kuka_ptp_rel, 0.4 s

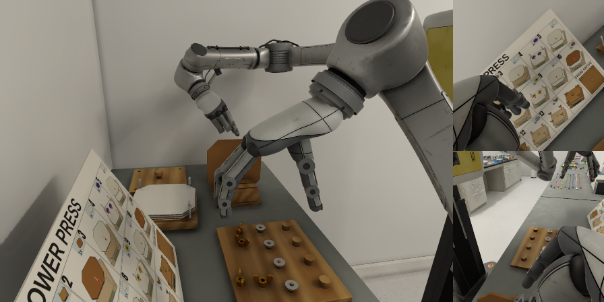R joints 65 62 -59 85 134 -98 -47, 531 -291 217, -57 -8 -82, -14 99 0, 3, tips 16 37 134, 17 64 136, 7 47 80, -11 43 71. L joints 35 43 -26 144 37 -116 62, 520 218 258, 0 0 -100, -100 0 0, 104, tips 9 10 133, 25 -112 135, 6 -113 135, -11 -113 131. Torso joints 737. Base. Camera 599 571 454, -5 -94 -33, -100 5 2

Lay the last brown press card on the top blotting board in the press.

R: PTP_REL {A1 -1.23, A2 -0.91, A3 -1.90, A4 -0.98, A5 -1.13, A6 2.04, A7 -2.10}
L: PTP_REL {A1 0.12, A2 0.01, A3 0.13, A4 0.09, A5 0.19, A6 -0.17, A7 0.06}
SET_torso({t1 -1.1})
